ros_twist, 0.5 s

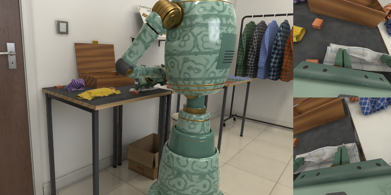R 423 -127 825, 83 8 -56, 3 -99 -10, 2. L 416 29 825, 82 -5 -57, -5 -100 2, 2. Base. Camera -597 1108 1094, 64 -74 -22, -75 -66 4

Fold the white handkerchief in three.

right_twist: {linear: {x: -0.032, y: -0.009, z: -0.001}, angular: {x: 0.00, y: 0.09, z: 0.00}}
right_gripper: {position: 0.003}
left_twist: {linear: {x: -0.029, y: 0.007, z: -0.003}, angular: {x: 0.00, y: 0.07, z: 0.00}}
left_gripper: {position: 0.003}
cmd_vel: {linear: {x: 0.000, y: 0.000}, angular: {z: 0.000}}
